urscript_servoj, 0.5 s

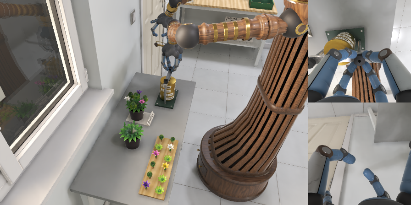R joints 72 76 -98 116 55 -79 17, 677 -399 279, 35 -9 -93, 82 52 26, 36, tips 0 -28 163, 146 0 157, 0 28 162, -146 0 158. L joints 12 85 -109 98 81 -72 -152, 581 -99 208, 1 0 -100, 48 -88 0, 27, tips 0 23 180, 24 1 180, 0 -24 179, -23 1 178. Torso joints 459. Camera 617 1286 1098, 4 -75 -66, -100 -6 2
servoj([1.2495, 1.3212, -1.7054, 2.0247, 0.9631, -1.3772, 0.2959]) # right
rq_move(209) # right
set_thumb([0.000, -0.028, 0.163]) # right
set_index([0.146, 0.000, 0.157]) # right
set_middle([0.000, 0.028, 0.162]) # right
set_ring([-0.146, 0.000, 0.158]) # right
servoj([0.2085, 1.4787, -1.8950, 1.7169, 1.4131, -1.2636, -2.6589]) # left
rq_move(219) # left
set_thumb([0.000, 0.023, 0.180]) # left
set_index([0.024, 0.001, 0.180]) # left
set_middle([0.000, -0.024, 0.179]) # left
set_ring([-0.023, 0.001, 0.178]) # left
set_torso([0.459])

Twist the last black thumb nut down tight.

servoj([1.2493, 1.3224, -1.7036, 2.0253, 0.9649, -1.3785, 0.2958]) # right
set_middle([0.000, 0.027, 0.162]) # right
servoj([0.2071, 1.4902, -1.9050, 1.7144, 1.4338, -1.2491, -2.8390]) # left
rq_move(202) # left
set_thumb([0.000, 0.030, 0.179]) # left
set_index([0.031, 0.000, 0.179]) # left
set_middle([0.000, -0.029, 0.179]) # left
set_ring([-0.030, 0.000, 0.178]) # left
set_torso([0.458])
